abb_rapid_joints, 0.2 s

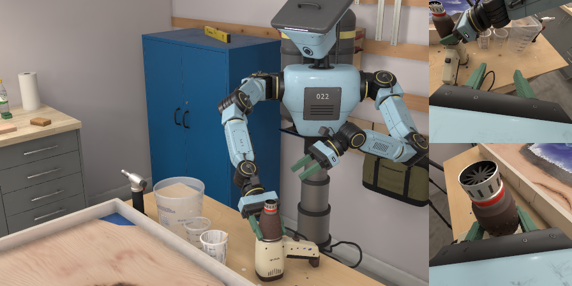R joints 95 18 -144 48 39 10 -90, 753 -206 150, 77 36 -53, 42 -91 -1, 62. L joints 57 14 -56 93 -113 55 -12, 504 -113 232, 27 -82 -51, -95 -30 -2, 60. Torso joints 417. Camera 2045 -242 889, -94 -9 -34, -8 100 -2
T_ROB_R: MoveAbsJ [95.0,18.4,-143.6,47.7,38.6,9.6,-90.3], vmax, fine, tool0;
T_ROB_R: g_MoveTo 62.3;
T_ROB_L: MoveAbsJ [57.0,13.9,-55.5,93.2,-113.4,54.7,-11.9], vmax, fine, tool0;
T_ROB_L: g_MoveTo 59.8;
Set_torso [416.8];

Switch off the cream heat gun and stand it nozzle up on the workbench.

T_ROB_R: MoveAbsJ [95.0,18.0,-144.1,47.5,38.5,9.5,-90.0], vmax, fine, tool0;
T_ROB_R: g_MoveTo 100.3;
T_ROB_L: MoveAbsJ [57.0,13.9,-55.5,93.1,-113.3,54.7,-11.9], vmax, fine, tool0;
